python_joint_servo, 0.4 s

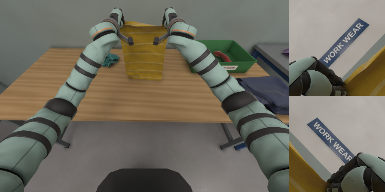R joints 70 30 -30 88 13 -65 70, 723 -94 355, 81 6 -59, 58 4 81, 0, tips 13 32 105, 18 41 105, 6 41 106. L joints 66 23 -20 89 10 -64 58, 723 101 354, 81 -6 -59, -59 4 -81, 0, tips 12 -33 105, 18 -43 106, 4 -41 104. Torso joints 224. Base. Head 0 43. Camera 154 0 541, 62 0 -79, 0 -100 0
right.servo_j([1.222, 0.522, -0.525, 1.544, 0.218, -1.132, 1.216])
right.gripper.move(0.000)
right.move_thumb(0.013, 0.032, 0.105)
right.move_index(0.018, 0.041, 0.105)
right.move_middle(0.006, 0.041, 0.106)
left.servo_j([1.155, 0.403, -0.352, 1.548, 0.183, -1.111, 1.018])
left.gripper.move(0.000)
left.move_thumb(0.012, -0.033, 0.105)
left.move_index(0.018, -0.043, 0.106)
left.move_middle(0.004, -0.041, 0.104)
torso.move(0.224)
base.move(0.000, 0.000, 0.000)
head.move(-0.001, 0.752)

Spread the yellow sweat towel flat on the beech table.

right.servo_j([1.222, 0.521, -0.526, 1.540, 0.217, -1.128, 1.216])
right.gripper.move(0.001)
right.move_thumb(0.016, 0.060, 0.092)
right.move_index(0.015, 0.023, 0.096)
right.move_middle(0.004, 0.031, 0.100)
left.servo_j([1.155, 0.402, -0.353, 1.544, 0.182, -1.108, 1.018])
left.move_thumb(0.016, -0.062, 0.092)
left.move_index(0.016, -0.025, 0.097)
left.move_middle(0.004, -0.034, 0.100)
